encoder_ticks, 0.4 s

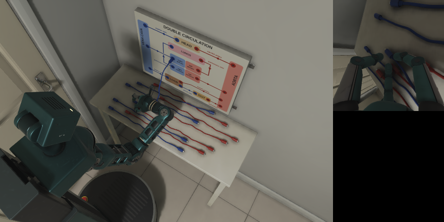R joints 5 22 91 88 -98 112, 488 179 30, -1 71 -70, 3 -70 -71, 23, tips 0 -23 152, 20 11 153, -12 7 148. Torso joints 461. Base. Camera 29 -455 1262, 37 33 -87, 64 -76 -2
2103,2299,3079,3052,937,3318,23,0,-23,152,20,11,153,-12,7,148,461,0,0,2048

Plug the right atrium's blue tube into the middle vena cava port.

2129,2307,3090,3064,904,3341,62,0,-31,152,26,15,153,-49,28,155,460,0,0,2048
